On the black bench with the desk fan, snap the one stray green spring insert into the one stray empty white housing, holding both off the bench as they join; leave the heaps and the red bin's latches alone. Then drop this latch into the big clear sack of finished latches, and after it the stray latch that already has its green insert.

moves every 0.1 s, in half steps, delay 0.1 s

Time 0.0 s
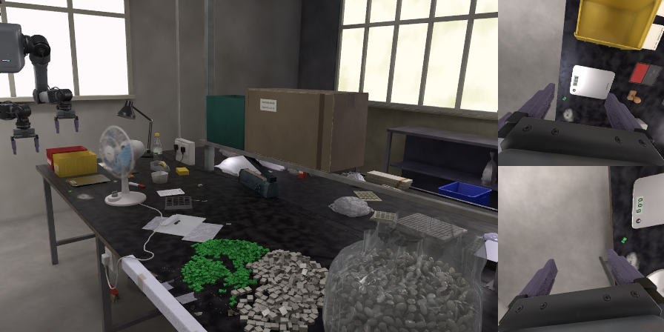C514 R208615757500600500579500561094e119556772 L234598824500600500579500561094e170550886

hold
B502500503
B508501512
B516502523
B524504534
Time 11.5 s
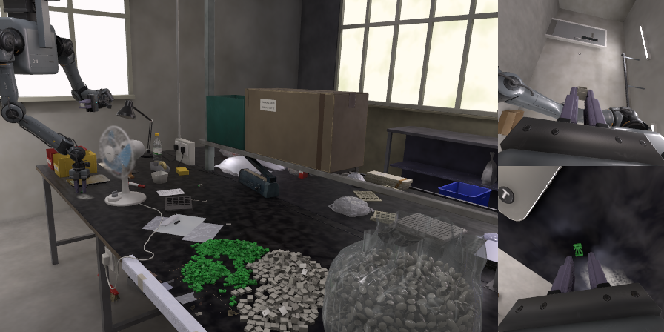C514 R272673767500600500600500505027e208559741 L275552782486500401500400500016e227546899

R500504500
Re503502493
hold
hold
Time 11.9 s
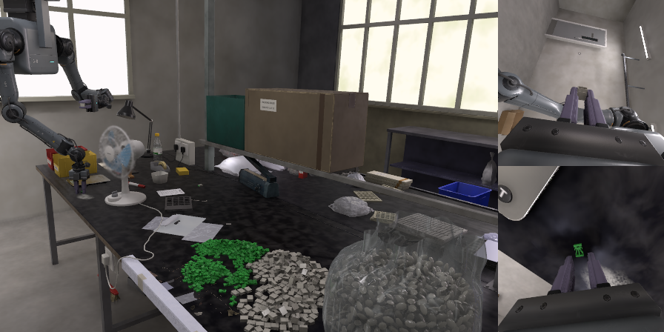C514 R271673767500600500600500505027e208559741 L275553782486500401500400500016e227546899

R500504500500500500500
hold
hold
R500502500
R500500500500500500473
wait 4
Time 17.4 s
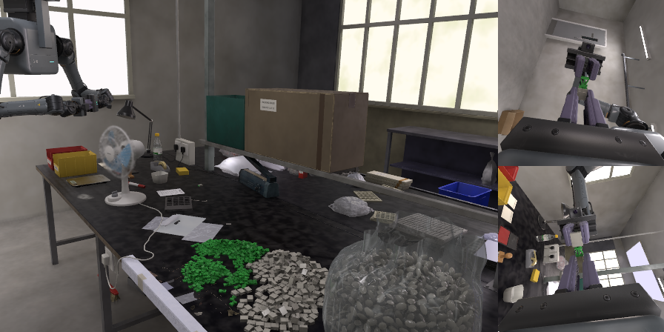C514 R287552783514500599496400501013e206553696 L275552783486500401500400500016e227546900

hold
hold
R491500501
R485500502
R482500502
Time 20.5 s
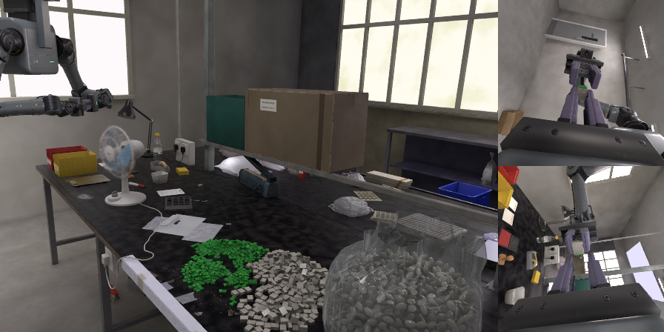C514 R284552783514500599497400500033e202552696 L275552782486500401500400500016e227546899

hold
R502500499
R510500496
R518500491
R522500482
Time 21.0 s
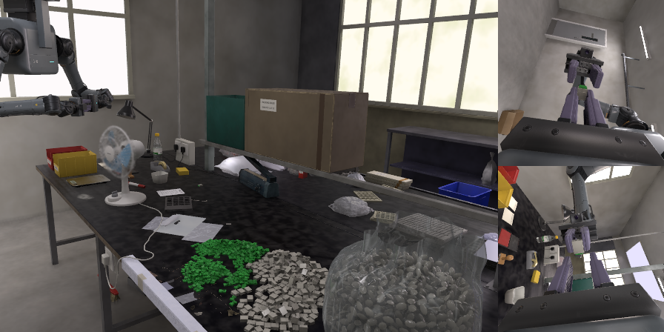C514 R285552783514500599497400500034e203552696 L275552782486500401500400500016e227546899

R521500473
R515498467
R509500469
R504500481
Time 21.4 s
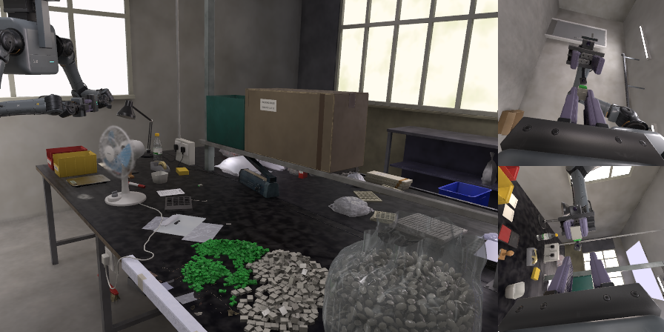C514 R289552777514500599497400501034e206551693 L275552782486500401500400500016e227546899

hold
hold
hold
R509466499 L511466498
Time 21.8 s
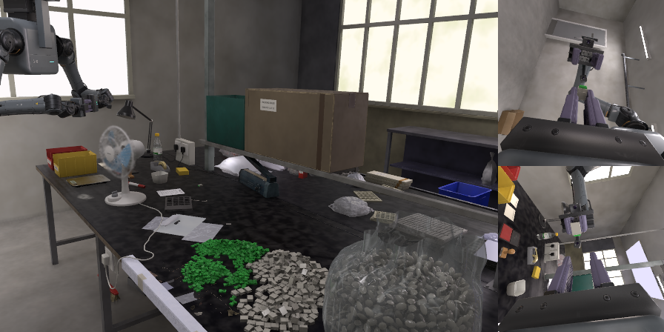C514 R289552775514500599497400500034e207551692 L275552782486500401500400500016e227546900

R520430497 L520430497
R528408496 L528408496
R530398495e547484478 L528398496
R528400496e551480475 L528400496
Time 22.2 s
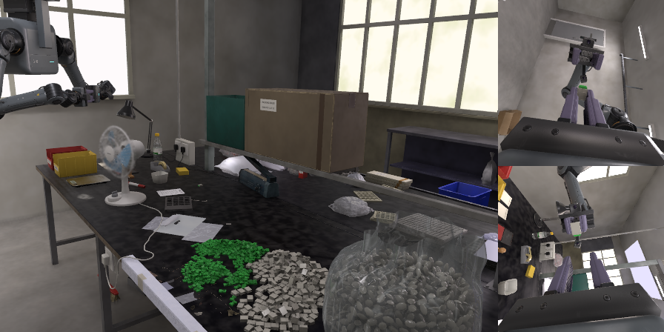C514 R294536774514500599497400501034e211550691 L280536782486500401500400500016e231546900

R524412497 L526412496
R518434498 L518434498
R512456497 L513456499
R504480500 L506478499
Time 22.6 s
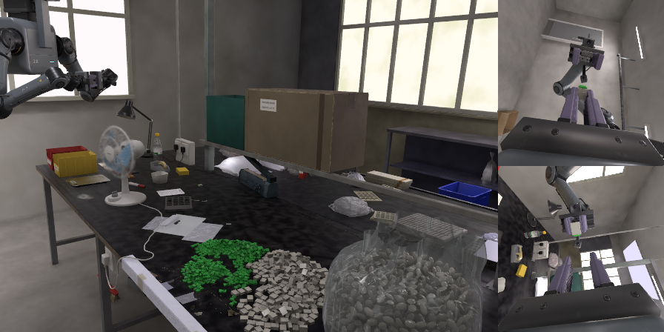C514 R299519774514500599497400501034e222547688 L285519781486500401500400500016e241545898

hold
R498500501
hold
hold
B501497505
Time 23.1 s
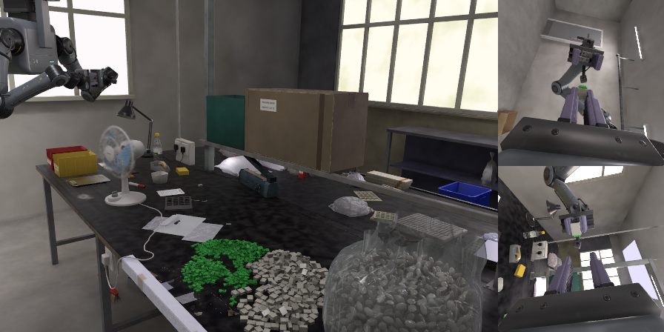C514 R299517774514500599497400501034e223546688 L285517781486500401500400500016e243545897

B504493514
B508488524
B511483533
R502500499 B514479542
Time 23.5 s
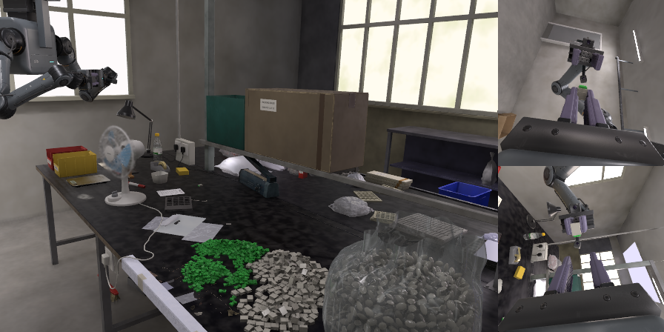C514 R300517774511500599497400500034e229546685 L286518781489500401500400500016e240545896

B516475550
B519471557
B521468563
B523466569
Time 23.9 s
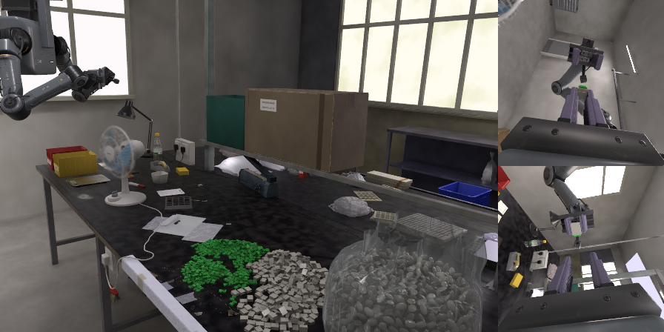C514 R309517777495500600497400500034e251546679 L293518782506500400500400500016e230545888

B525464573
B526463576
B527462578
B527462578
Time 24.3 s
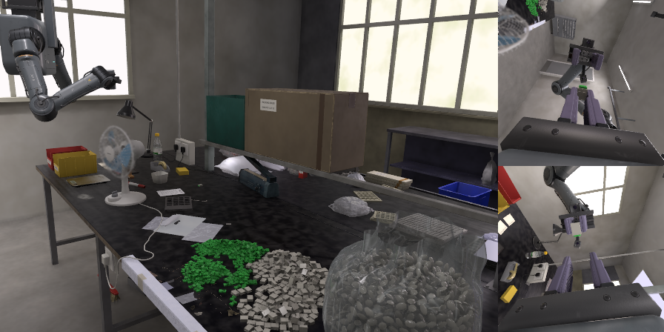C514 R319517784473500596497400499034e285546675 L303517785528500404500400500016e218545875

B526462577
B526463576
B525464573
B523466567
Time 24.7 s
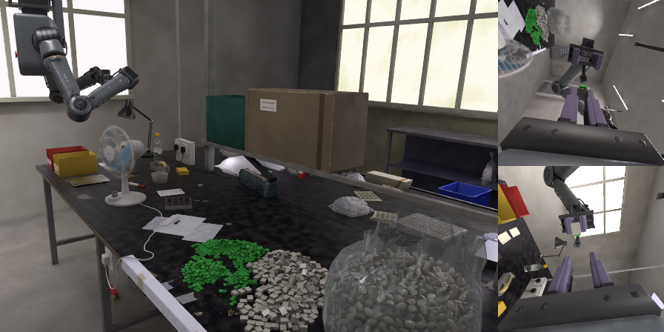C514 R328517793453500588497400498034e321546680 L312517790548500412500400500016e208545857

B521469562
B518473556
B516476548
B513480540
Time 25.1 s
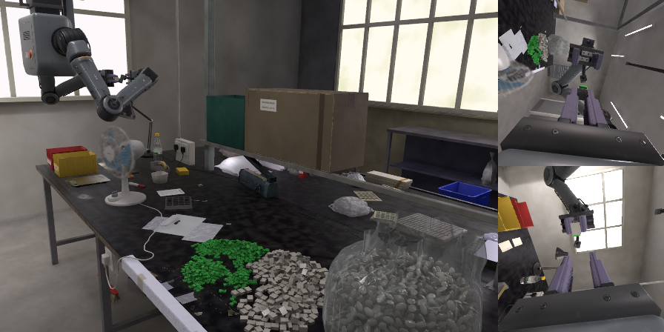C514 R334517803434500575497400498034e350546690 L319517798566500425500400500016e204545842

B510484531
B507489522
B504494512
B501497506
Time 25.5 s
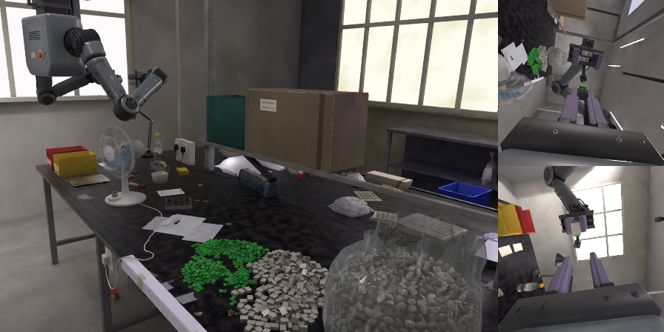C514 R337517809427500568498400497034e363546697 L322517801573500432500400500016e203545833

B498496507
B495491516
B493485526
B491480536
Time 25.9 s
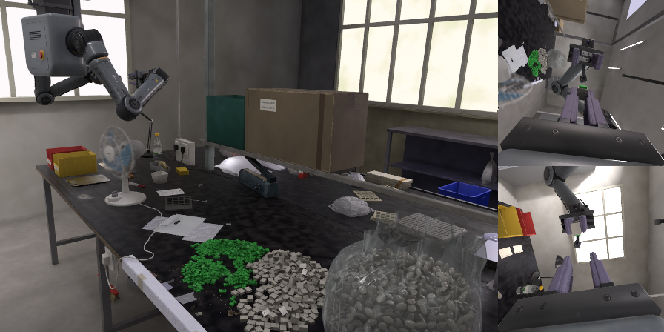C514 R336517809425500566498400497034e366546698 L321517801576500434500400500016e201545829

B489475545
B488471553
B486467559
B485463565
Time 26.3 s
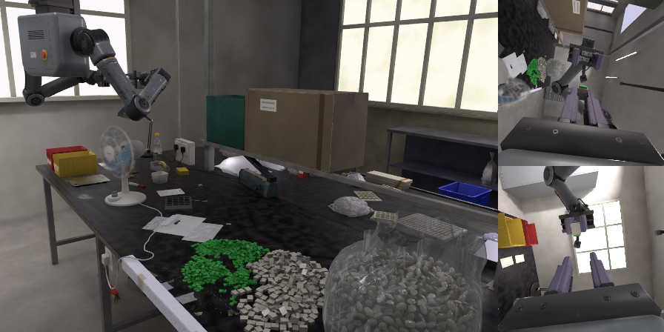C514 R332517807418500557498400497034e376546701 L319517798582500443500400500016e195545809

B484460570
B483458574
B483457577
B483456578
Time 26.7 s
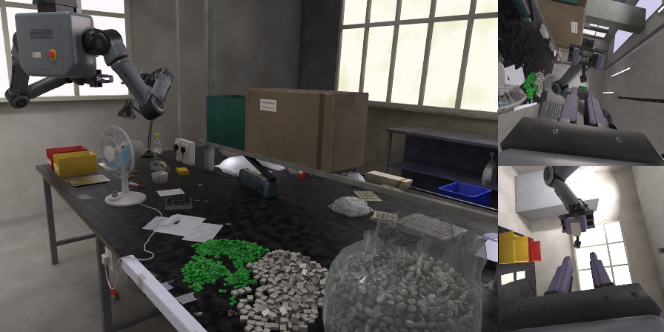C514 R326517803408500539499400497034e391546709 L315517791592500462500400500016e191545775

B483456578
B483457576
B483458574
B484460571
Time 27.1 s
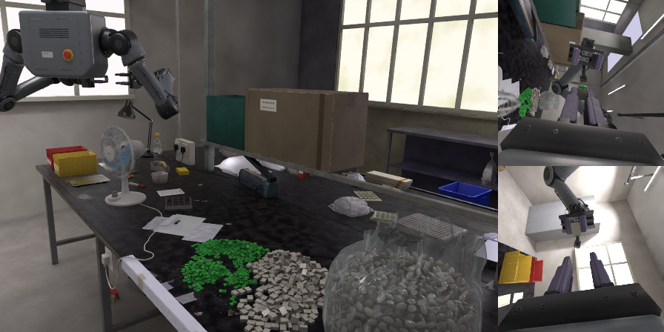C514 R319517796401500512500400497034e406546722 L311518782599500488500400500016e196545738

B485463567
B486467561
B488470553
B489474546
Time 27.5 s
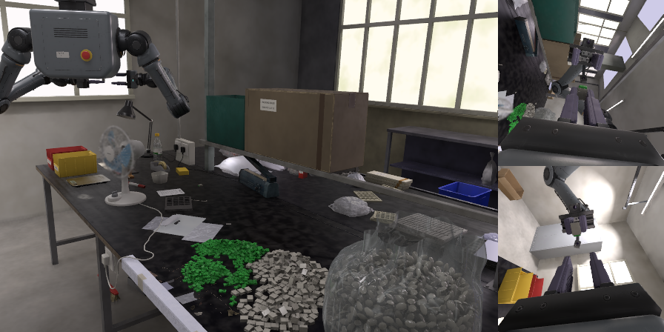C514 R315517790400500491500400497034e416546735 L311517774600500509500400500016e207545707

B491479538
B493485528
B495490519
B498495510
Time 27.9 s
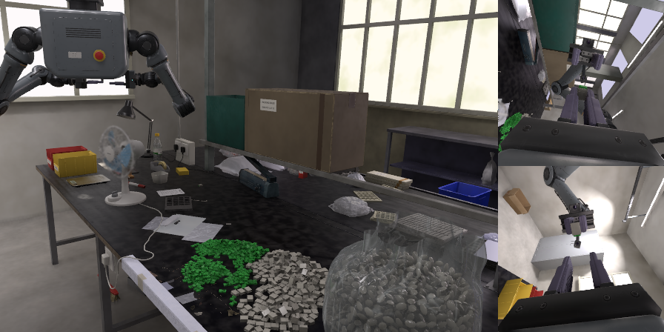C514 R314517786402500479501400497034e420546744 L311518770598500521500400500016e216545690

hold
hold
hold
hold
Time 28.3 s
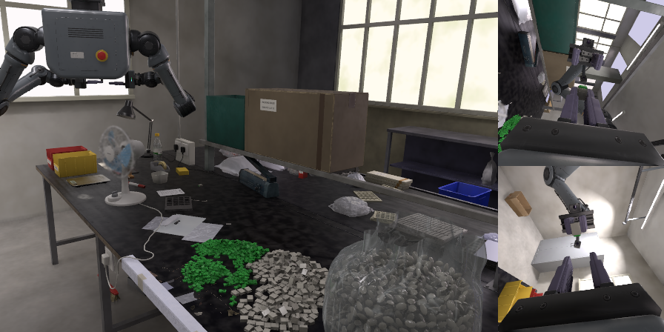C514 R313517785403500478501400497034e421546745 L311517769597500523500400500016e218545688

R500502500 L500502500
R500510500e500510500 L500510500e500510500
R500526500e500528500 L500526500e500528500
R500542500e500540500 L500542500e500540500
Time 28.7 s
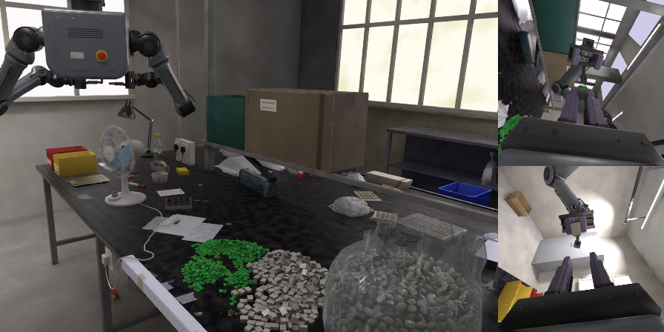C514 R313518785403500478501400497034e421547745 L311519769597500523500400500016e218545688

R500550500e501544497 L500550500e501542497
R500548500e501542497 L500548500e501542497
R500544500e501540497 L500544500e501540497
R500538500e500538500 L500538500e500538500
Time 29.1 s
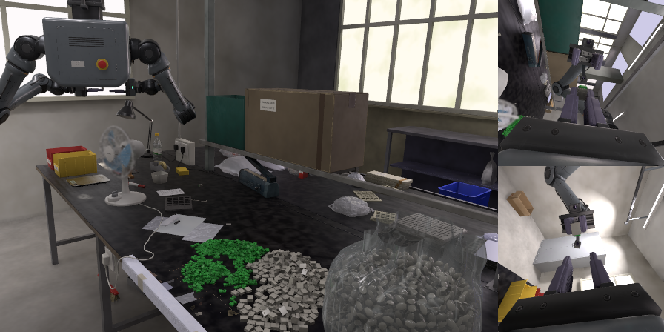C514 R313529785403500478501400497034e421556744 L311529769597500523500400500016e218554688

R500530500e499538503 L500530500e499538503
R500518500e499532506 L500518500e499532506
L500506500
hold
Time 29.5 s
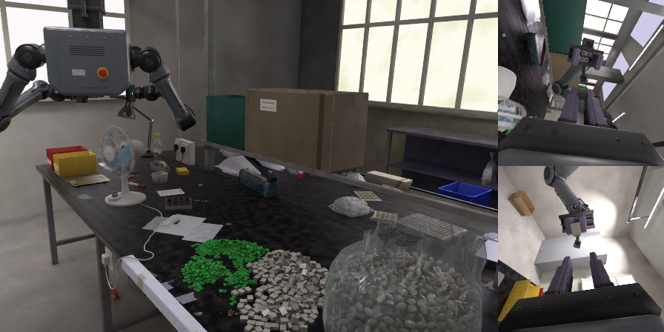C514 R313536785403500478501400497034e421565745 L311536769597500523500400500016e218563688

hold
hold
hold
R520526506
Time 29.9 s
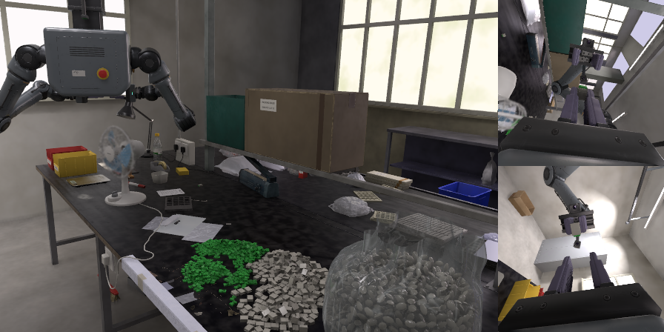C514 R313535785403500478501400497034e421565745 L311536769597500523500400500016e218563688

R545552515
R564576519500506493500
R574592524500514486500
R580600526497520480500
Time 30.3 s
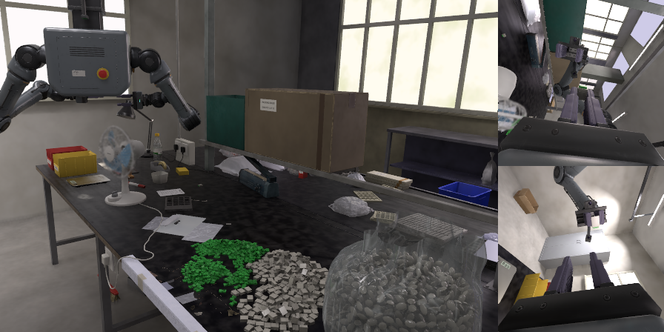C514 R324549789402504481497400497034e427563740 L311536769597500523500400500016e218563688

R579600528494524475500
R579600528491526470500
R581602532489530467500
R585602530488534465500
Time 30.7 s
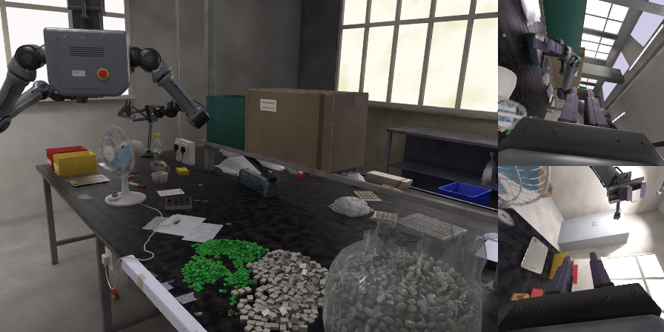C514 R342571795403523499477403504034e439558729 L311536769597500523500400500016e218563688

R586602529487534464500
R589600529485532460500
R591598533484532458500
R593598529480532456500
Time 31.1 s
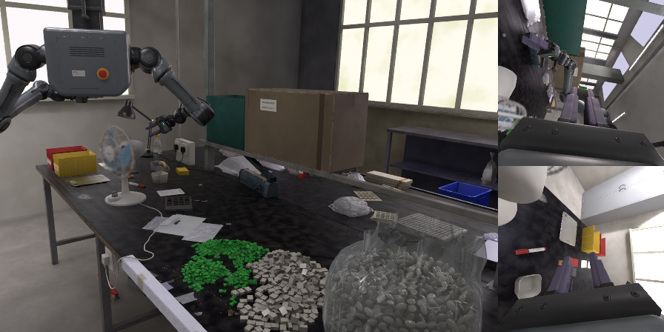C514 R362594802416550518454414524034e446553720 L311536769597500523500400500016e218563688

R597596527477530455500
R599594526476528454500
R599592526475526452500
R600590525472524451500
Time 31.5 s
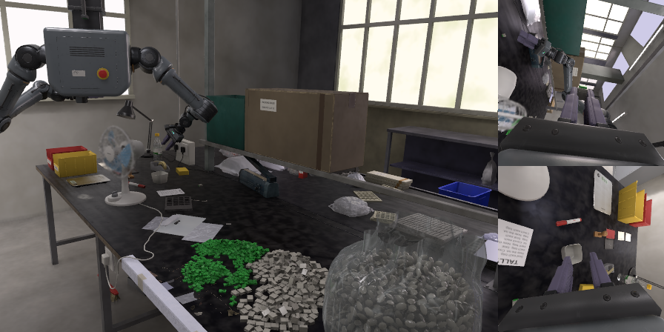C514 R384615808443579523437440549034e449550723 L311536769597500523500400500016e218563688

R602588524471524450500
R604586523472524451500
R604584523474522455500
R599586523477520460500
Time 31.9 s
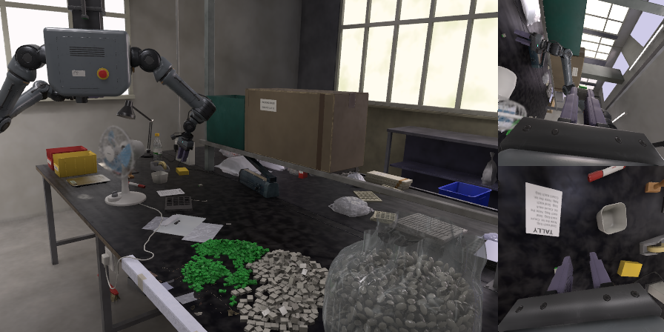C514 R407635813479597510433478571034e446549736 L311536769597500523500400500016e218563688

R589586522482516467500
R573584518490510480500
R554576516496504493500
R532560510499502498500
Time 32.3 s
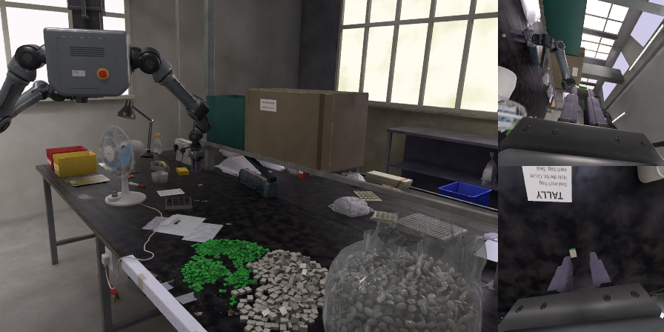C514 R426654817500600500438500579034e437552750 L311536769597500523500400500016e218563688

R511542507
R501522502
hold
R501500502
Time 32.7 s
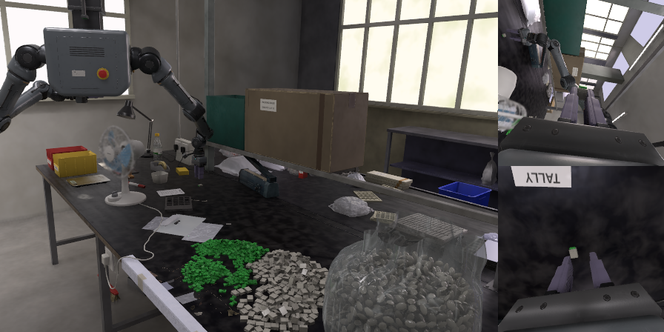C514 R429661818500600500439500579034e431553754 L311536769597500523500400500016e218563688

hold
hold
hold
hold
R505514492
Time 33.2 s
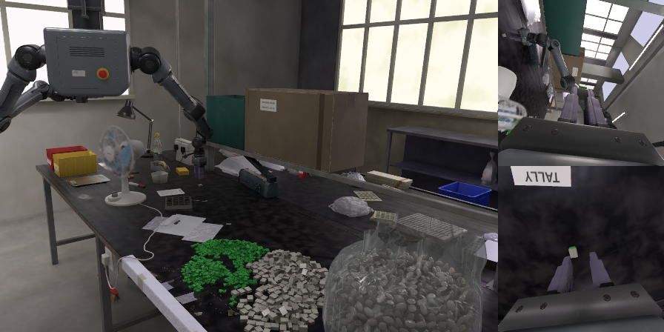C514 R429661818500600500439500579034e431553754 L311536769597500523500400500016e218563688

R509528485
R511536484
R509536487
R504530495
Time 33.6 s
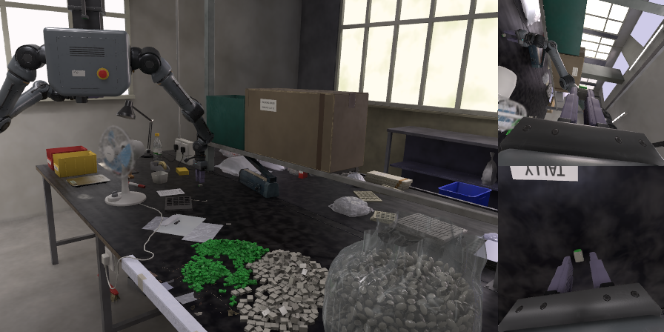C514 R431668815500600500439500579034e430555754 L311536769597500523500400500016e218563688

R502522496
R502516499
R500512500
R498506501
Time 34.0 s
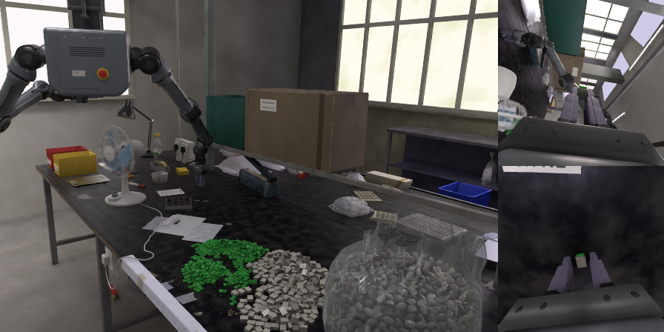C514 R432672815500600500439500579034e426556756 L311536769597500523500400500016e218563688

R502504499
hold
hold
hold
R500500500500502500466
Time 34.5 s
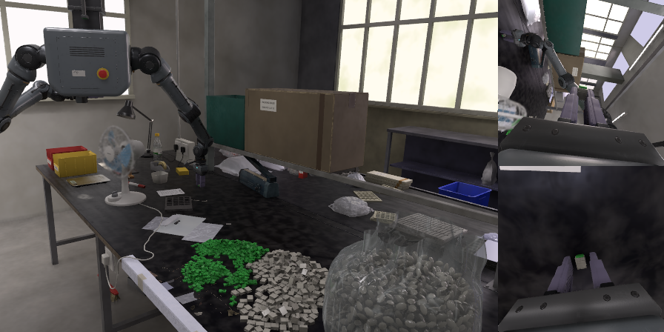C514 R432673815500600500439500579034e425556757 L311536769597500523500400500016e218563688

hold
hold
hold
hold
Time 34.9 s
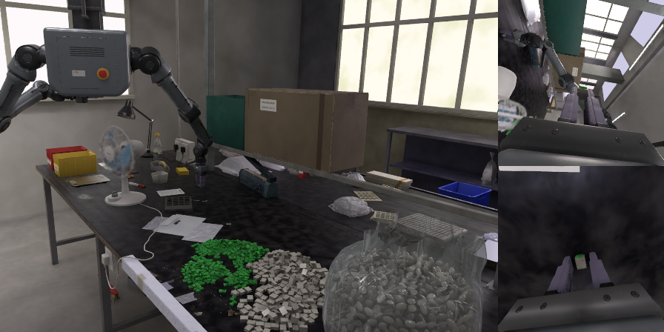C514 R432673815500600500440500580025e425556757 L311536769597500523500400500016e218563688

hold
hold
hold
R497486502500498500500
R490458504500494500500
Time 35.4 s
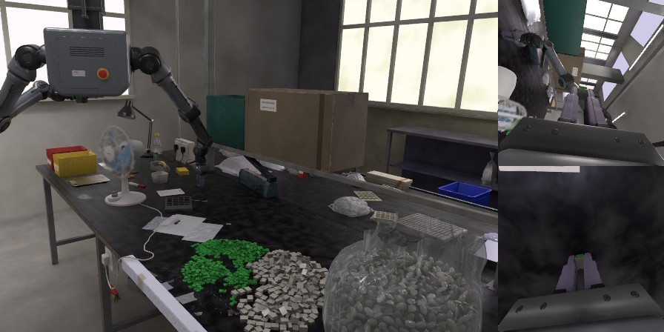C514 R431673815500600500439500580016e425556757 L311536769597500523500400500016e218563688

R478434507504474500500
R459420509508440502500
R445422511511416503500
R444432512513410501500
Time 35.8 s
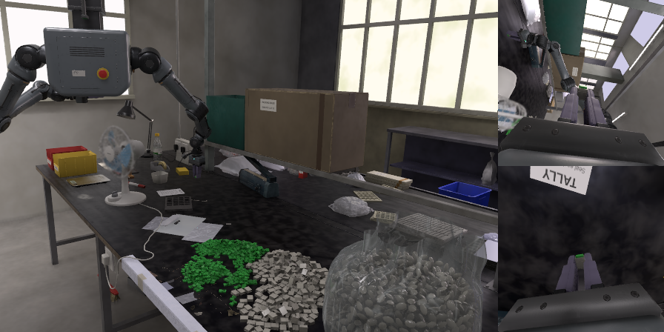C514 R425658817499600505417496556016e436553750 L311536769597500523500400500016e218563688

R444442509512408500500
R446446508512408497500
R446448508514408496500
R449452506516410495500
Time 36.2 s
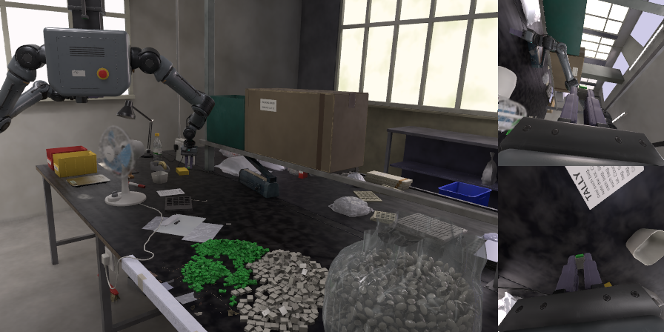C514 R414646818495599512400495497016e444546748 L311536769597500523500400500016e218563688

R449454506517410494500e524464509
R450454503517410494500
R452454502519410493500
R451456500520410490500
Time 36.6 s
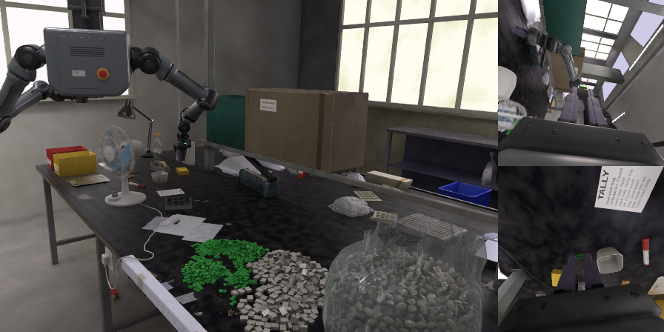C514 R401634820488597520432506427016e449538750 L311536769597500523500400500016e218563688

R452456499521412489500
R453456501522412491500
R454454498524412490500
R453454496525412487500
